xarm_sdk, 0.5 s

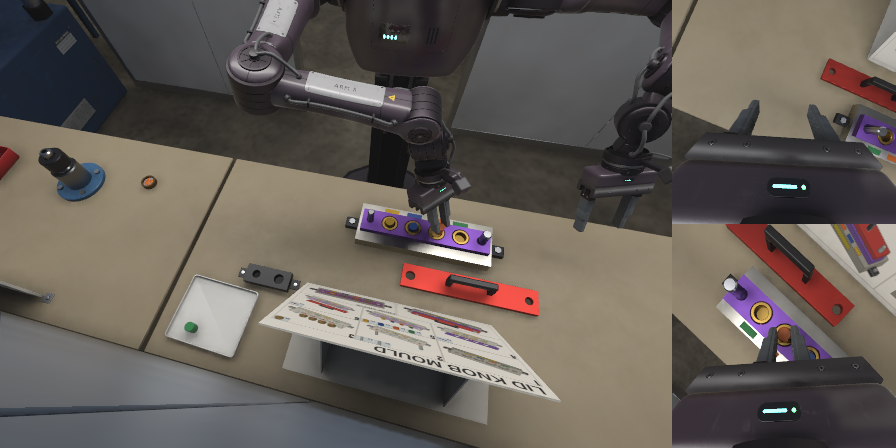R 440 127 86, 35 32 -88, 69 -73 0, 19. L 421 433 142, 49 12 -87, 25 -97 0, 70. Base. Camera 825 -18 767, -45 -12 -88, -17 98 -4
right.set_servo_cartesian([440.0, 127.1, 86.4, 179.9, -28.3, 43.5])
right.set_gripper_position(144)
left.set_servo_cartesian([421.0, 432.6, 142.3, 179.8, -30.1, 14.5])
left.set_gripper_position(538)
base.move(0.0, 0.0, 0.0)

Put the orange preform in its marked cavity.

right.set_servo_cartesian([438.4, 125.6, 68.2, 180.3, -27.8, 43.3])
right.set_gripper_position(107)
